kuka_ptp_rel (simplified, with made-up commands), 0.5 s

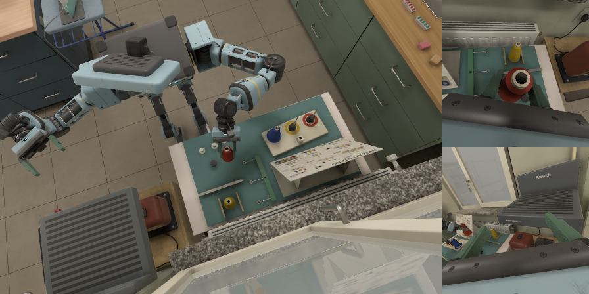R joints 41 65 53 121 -78 70 0, 418 -440 1218, 88 47 -7, 47 -88 -2, 110. L joints 125 51 -76 119 -114 73 50, 578 176 1016, 67 -24 -70, -34 -94 0, 46. Torso joints 335. Base. Camera 858 123 2037, -30 4 -95, 35 94 -7

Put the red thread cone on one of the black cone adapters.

R: PTP_REL {A1 -0.02, A2 -0.07, A3 0.01, A4 -0.01, A5 -0.01, A6 0.03, A7 -0.06}
L: PTP_REL {A1 -0.56, A2 15.24, A3 4.04, A4 1.95, A5 4.74, A6 1.00, A7 -5.57}
L: GRIP(35.5)
